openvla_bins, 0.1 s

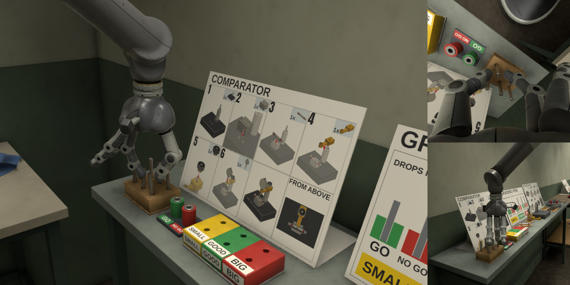R -143 62 915, -5 92 39, -93 -18 31, 22, tips 0 -25 176, 30 121 161, 0 20 178, -30 121 161. Camera 481, 1 -93 -36

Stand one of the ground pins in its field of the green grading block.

128 129 128 128 128 128 21 128 129 128 128 128 128 128 126 128 128 128 128
